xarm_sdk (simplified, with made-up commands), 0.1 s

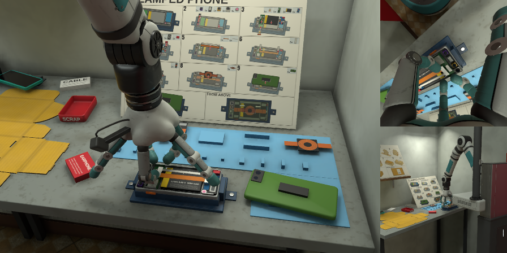R 504 0 42, 3 -5 -100, 97 24 1, 29, tips 0 -22 132, 112 -37 129, 13 18 133, -13 18 132, -113 -37 129. Base. Camera 81 -281 485, 74 37 -57, 42 -91 -4
arm.set_servo_cartesian([503.6, -0.1, 42.1, 179.2, 3.2, 103.6])
arm.set_gripper_position(155)
arm.move_thumb(0.0, -22.3, 132.5)
arm.move_index(112.4, -36.8, 129.1)
arm.move_middle(13.4, 17.9, 132.8)
arm.move_ring(-13.5, 18.2, 132.2)
arm.move_little(-112.8, -36.8, 128.9)
base.move(0.0, 0.0, 0.0)

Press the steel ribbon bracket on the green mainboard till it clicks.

arm.set_servo_cartesian([515.4, 2.8, 55.7, 179.3, 2.4, 104.2])
arm.set_gripper_position(157)
arm.move_thumb(0.0, -22.6, 132.4)
arm.move_index(112.4, -36.9, 129.0)
arm.move_middle(12.9, 18.2, 132.1)
arm.move_ring(-13.5, 18.3, 132.2)
arm.move_little(-112.9, -36.9, 128.8)
base.move(-0.2, 0.0, 0.0)
